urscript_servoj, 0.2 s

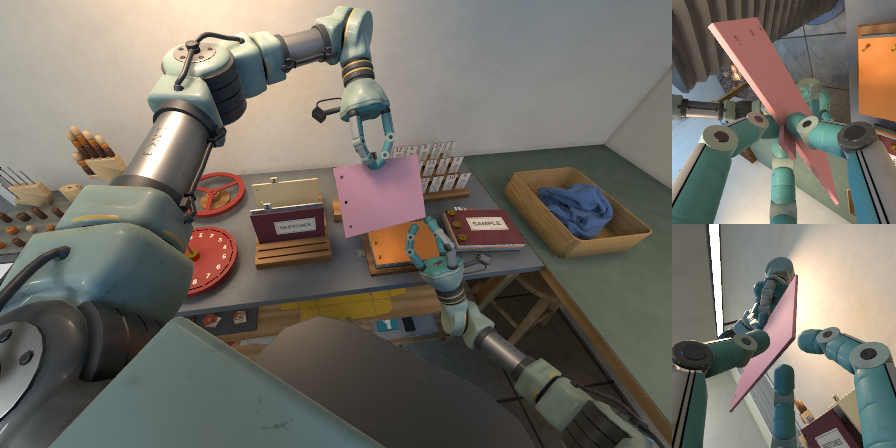R joints 40 19 -79 71 -117 -80 25, 509 36 201, 30 61 73, 42 60 -68, 27, tips 0 -21 146, 18 11 147, -19 11 146. L joints 102 33 -97 62 -86 131 40, 506 168 323, -49 -48 -73, 42 60 -68, 0, tips 0 10 146, 5 -4 145, -4 -3 146. Torso joints 352. Base. Head 28 48. Camera 96 37 624, 58 31 -75, 46 -89 0
servoj([0.6969, 0.3252, -1.3763, 1.2366, -2.0389, -1.4023, 0.4280]) # right
rq_move(207) # right
set_thumb([0.000, -0.021, 0.146]) # right
set_index([0.018, 0.011, 0.147]) # right
set_middle([-0.019, 0.011, 0.146]) # right
servoj([1.7724, 0.5683, -1.7003, 1.0757, -1.5030, 2.2839, 0.6975]) # left
rq_move(255) # left
set_thumb([0.000, 0.010, 0.146]) # left
set_index([0.005, -0.004, 0.145]) # left
set_middle([-0.004, -0.003, 0.146]) # left
set_torso([0.352])
set_base([0.000, 0.000, 0.0000])
set_head([0.4828, 0.8441])

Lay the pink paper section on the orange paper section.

servoj([0.6973, 0.3089, -1.3716, 1.2094, -2.0395, -1.4261, 0.4451]) # right
rq_move(209) # right
set_thumb([0.000, -0.020, 0.146]) # right
set_index([0.016, 0.010, 0.147]) # right
set_middle([-0.017, 0.010, 0.146]) # right
rq_move(191) # left
set_thumb([0.000, -0.017, 0.127]) # left
set_index([-0.026, 0.015, 0.116]) # left
set_middle([0.026, 0.015, 0.114]) # left
set_base([0.000, 0.000, -0.0002])
set_head([0.4813, 0.8443])
